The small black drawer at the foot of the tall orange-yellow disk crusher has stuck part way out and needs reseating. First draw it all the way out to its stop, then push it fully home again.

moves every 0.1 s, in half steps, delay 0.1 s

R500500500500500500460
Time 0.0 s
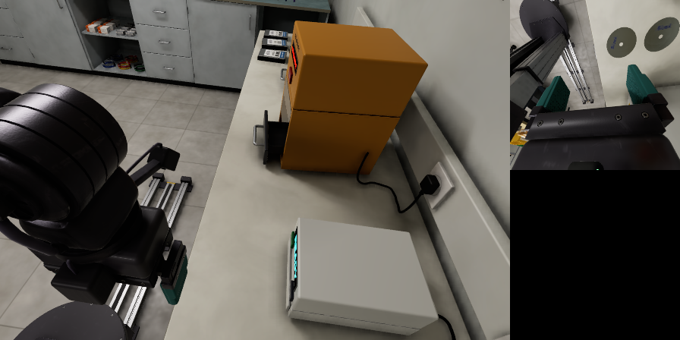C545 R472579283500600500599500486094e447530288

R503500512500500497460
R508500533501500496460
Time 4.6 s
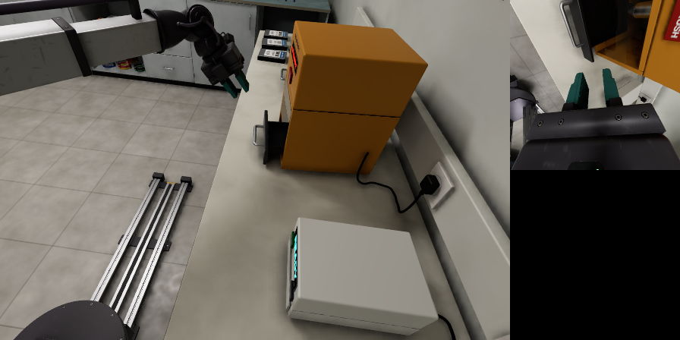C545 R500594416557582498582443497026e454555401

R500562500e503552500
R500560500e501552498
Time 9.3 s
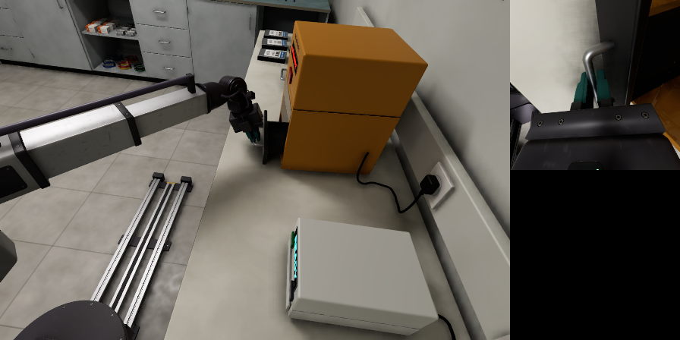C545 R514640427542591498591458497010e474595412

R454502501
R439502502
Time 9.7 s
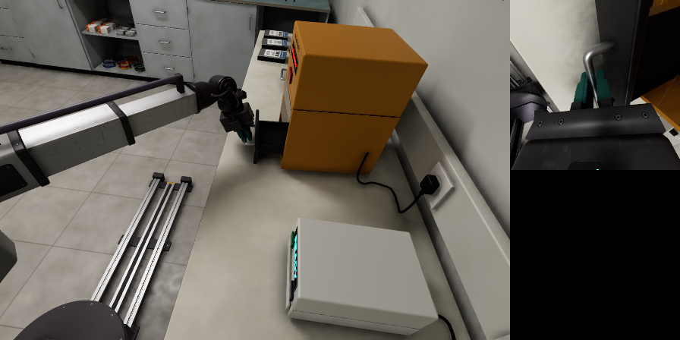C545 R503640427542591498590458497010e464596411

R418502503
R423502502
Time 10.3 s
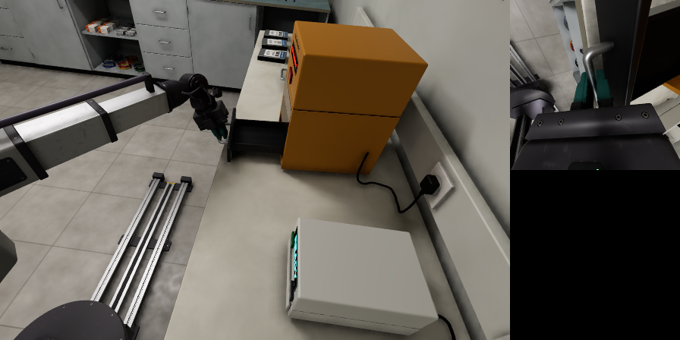C545 R485640428543590498590457497010e447596411

R480502500
R487502500
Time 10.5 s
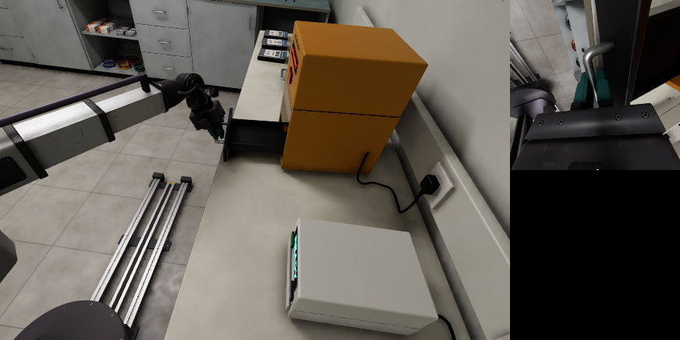C545 R483640428543590498590457497010e445596411

R490502500
R493502500
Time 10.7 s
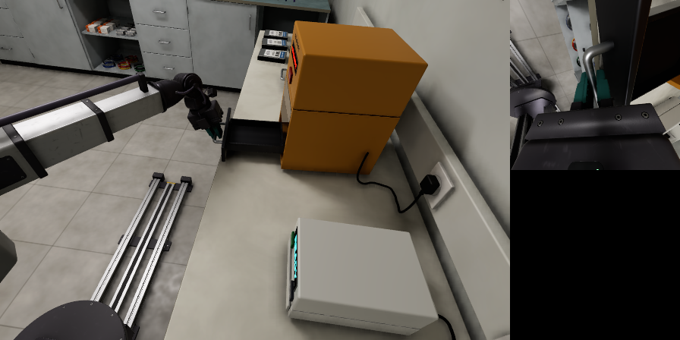C545 R482640428543590498590457497010e444596411

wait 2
R508502499
R527502498
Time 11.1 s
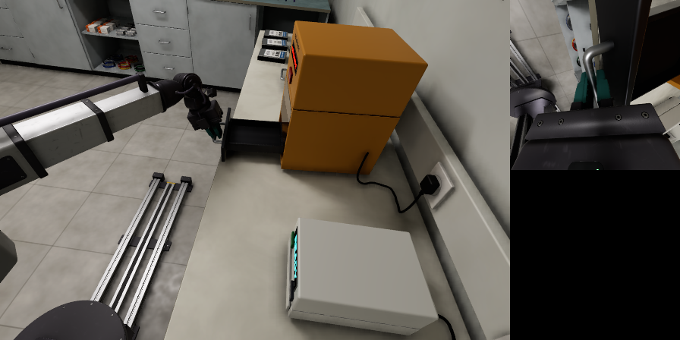C545 R482640428542591498590458497010e444596411

R557502498
R582502497
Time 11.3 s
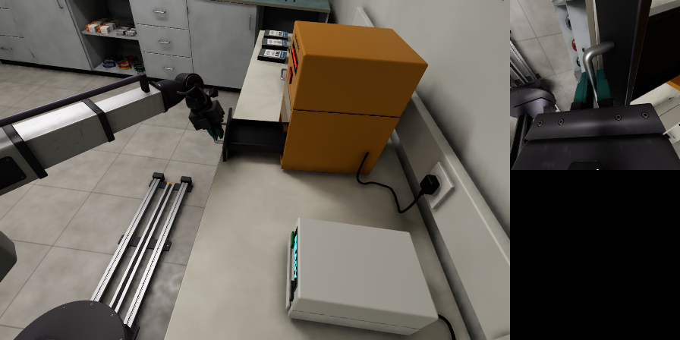C545 R486640428542591498591458497010e448596411

R600502497
R608502496
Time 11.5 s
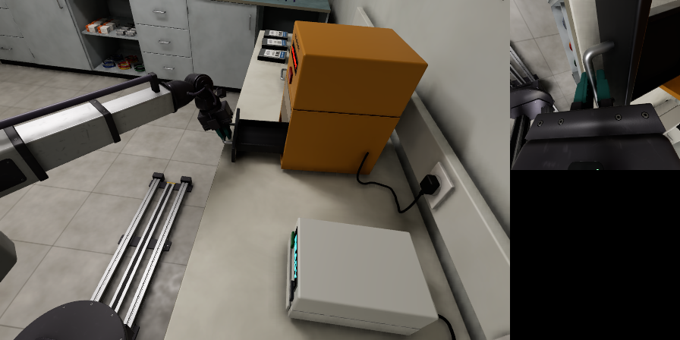C545 R494640428542591499591458498010e456596411

R611502496
R609502494
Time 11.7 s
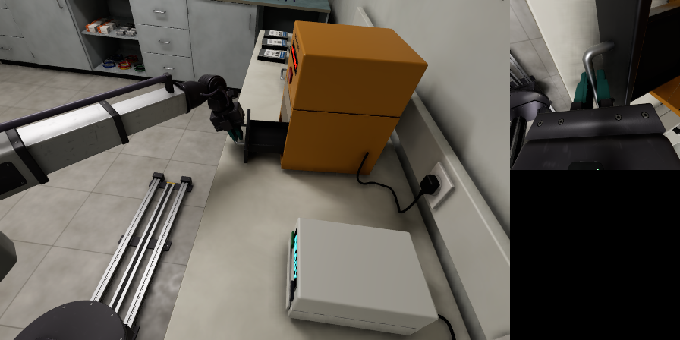C545 R504640427542591499591458498010e465596411

R598502496
R584502495
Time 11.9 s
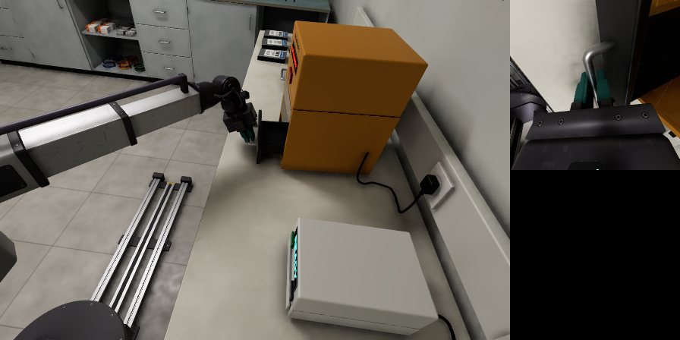C545 R513640427542591499591458498010e474596412

R564500495
R547500498
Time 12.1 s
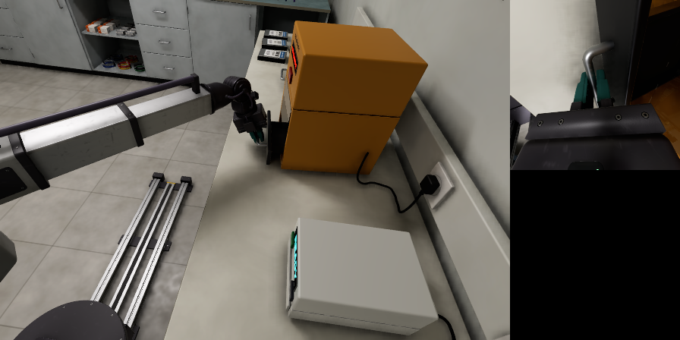C545 R520640427542591499591458498010e480596412

R531500498
R521500498
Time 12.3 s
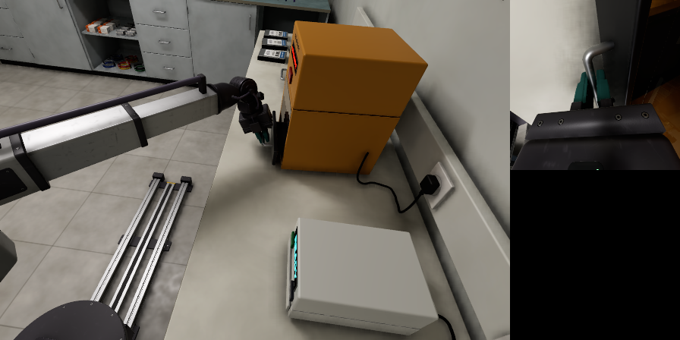C545 R523640427542591499591458498010e483596412

R514500498
R511500498
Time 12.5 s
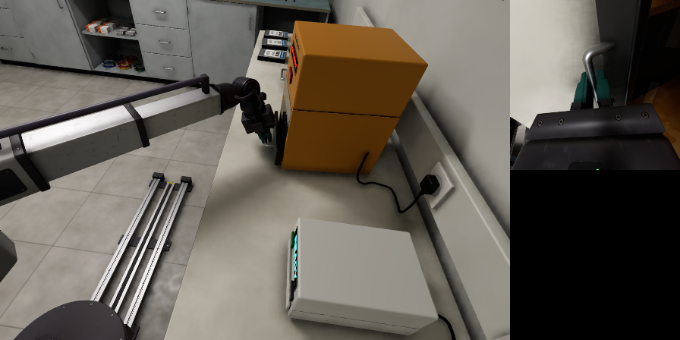C545 R524640427542591499591458497010e484596412

hold
R507500498
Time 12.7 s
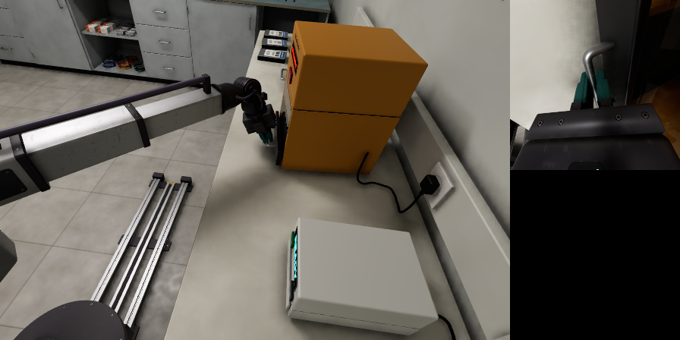C545 R525640427542591499591458497010e484595412

hold
R507500498
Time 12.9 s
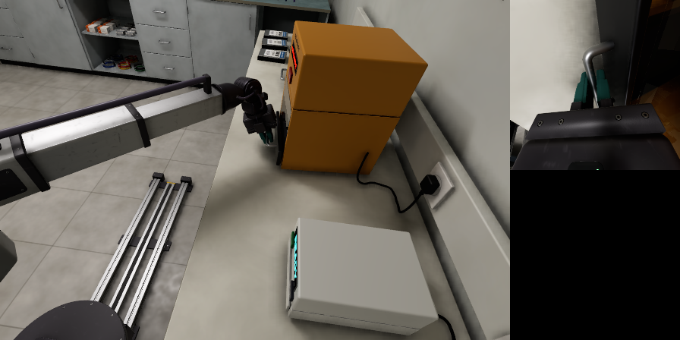C545 R525640427542591499591458497010e485595412

hold
R507500498
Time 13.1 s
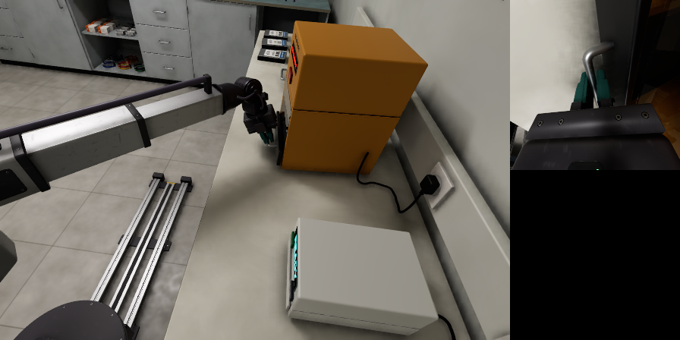C545 R525640427542591499591458497010e485595412

R507500498
hold
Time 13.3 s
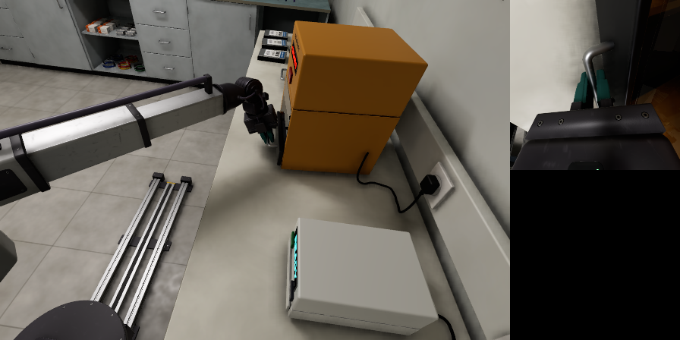C545 R526640427542591499591458497010e485595412

hold
R500500500500500500500
hold
hold
hold
R500500500
hold
hold
hold
R500500500500500500516
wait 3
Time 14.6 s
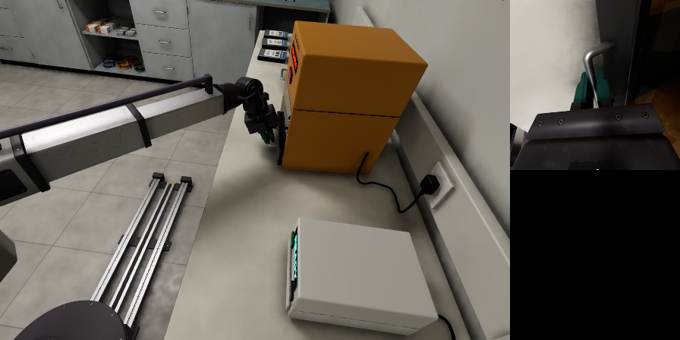C545 R526640427542591499591458498010e485595412

hold
hold
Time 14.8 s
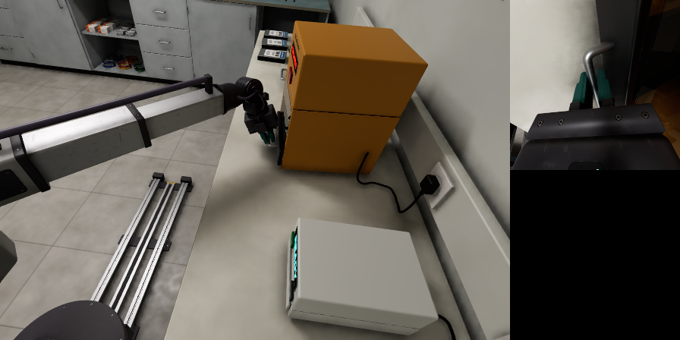C545 R526640427542591499591458498021e485595412

hold
R500498500501500496500
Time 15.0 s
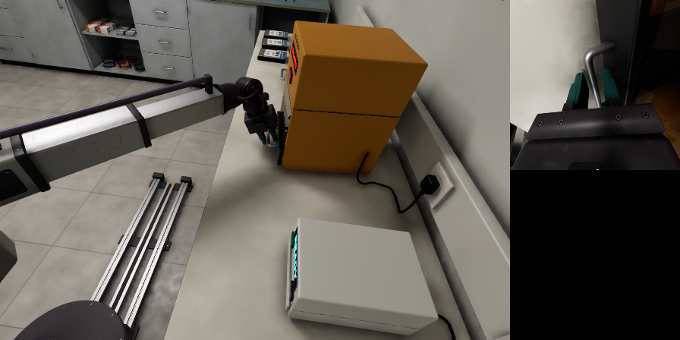C545 R526640427542591499591458498026e485595412

R501492498500502490500
R500486497500502483500
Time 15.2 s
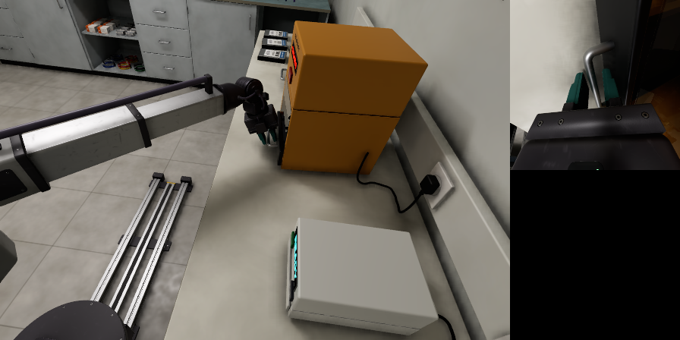C545 R526639427543590499590457497026e484595412

R498480499500502477500
R492480501500500477500
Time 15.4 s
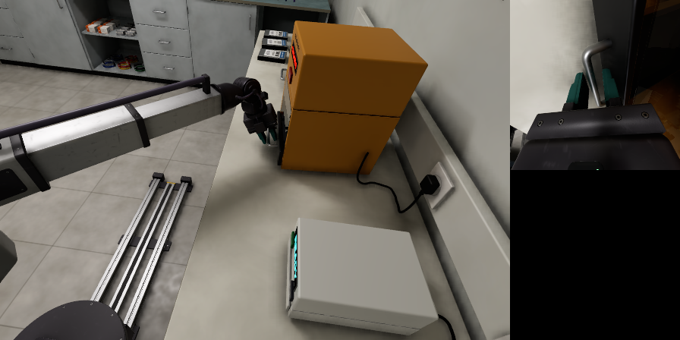C545 R526638426548588498587452497026e481595412

R484482501498500479509
R467488500
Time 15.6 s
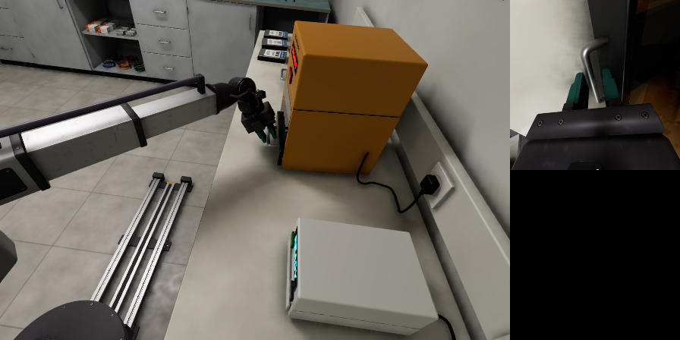C545 R525636426555584498584445497026e478596412

R446492502500500493524
R428496503
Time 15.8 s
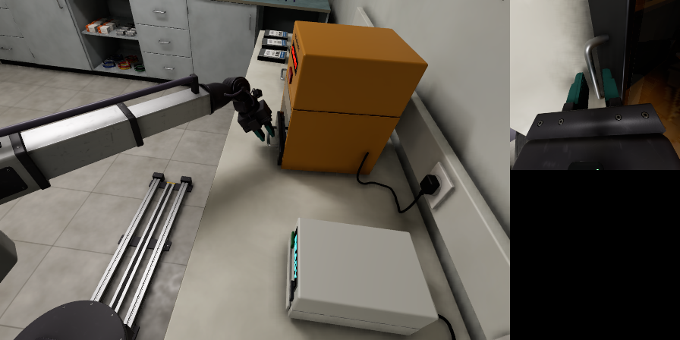C545 R522635426558581498581442497027e472595411

R415500504
R412500504
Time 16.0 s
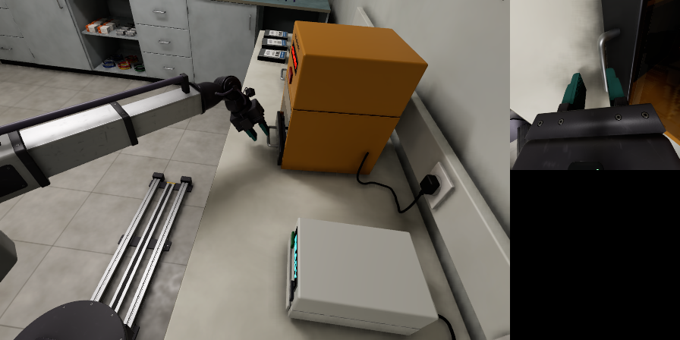C545 R514635427559581498581441497045e465595411

R418500503
R433500502
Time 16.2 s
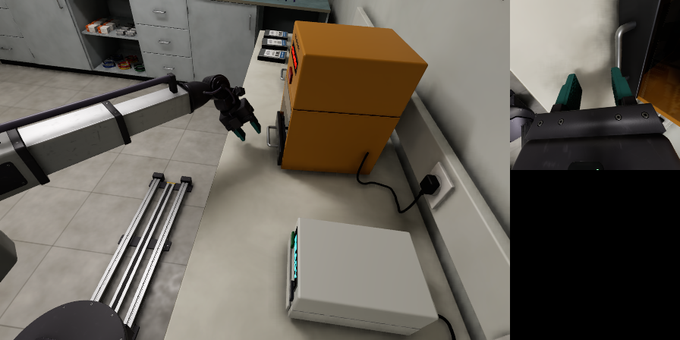C545 R506635427559581498581441497050e457595411

R454502501
R474502501499500502500
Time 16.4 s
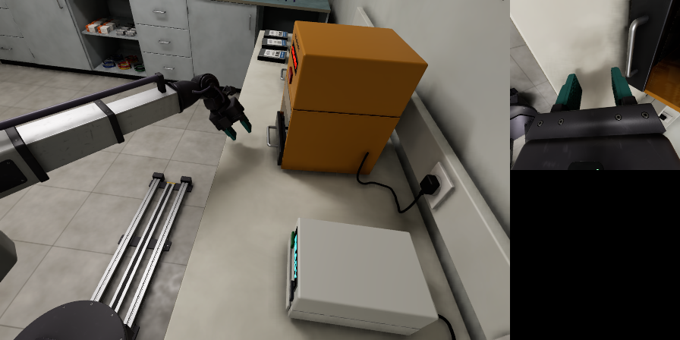C545 R500635427559581498581441497050e453595411

R487502500
R494500501
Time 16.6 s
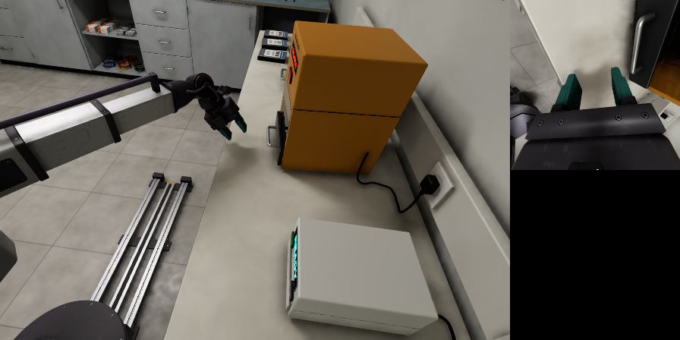C545 R498635427559581498581441497050e451595411

hold
hold
